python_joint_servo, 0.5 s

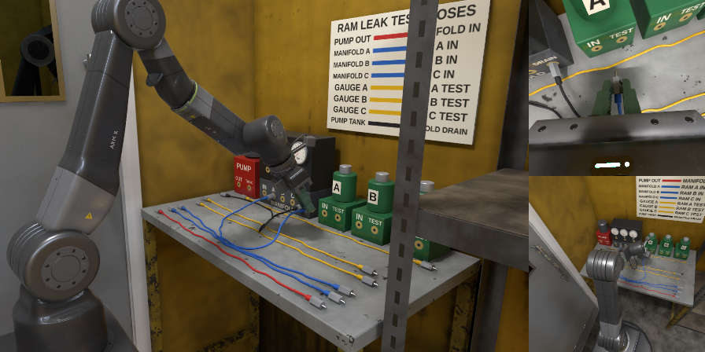R joints -8 29 94 -22 28 38, 635 -24 76, 52 -11 -85, -22 -98 -1, 15. Torso joints 325. Base. Camera -31 -711 376, 59 77 -23, 79 -61 0
arm.servo_j([-0.133, 0.513, 1.641, -0.391, 0.485, 0.656])
arm.gripper.move(0.015)
torso.move(0.325)
base.move(0.000, 0.000, 0.000)

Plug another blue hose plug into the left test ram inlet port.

arm.servo_j([-0.107, 0.606, 1.527, -0.102, 0.456, 0.167])
arm.gripper.move(0.000)
